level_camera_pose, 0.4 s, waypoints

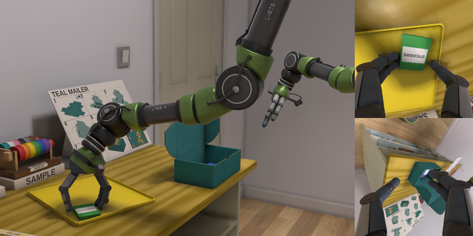R 332 322 1579, -47 73 -50, 7 -53 -84, 59, tips 0 -39 146, 12 38 147, -12 38 147. L -240 454 1094, -8 100 -5, -85 -9 -51, 63, tips 0 41 146, 12 -40 147, -12 -39 147. Base. Camera 478, 0 20 98, 100 -1 0
R583581645453573450507447416059t500500500i500500500m500500500 L440613524492600495415491449063t500500500i500500500m500500500 B500500500

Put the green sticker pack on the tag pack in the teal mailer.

R583581645453573450507447416060 L439614523500600500414500449064m500499500
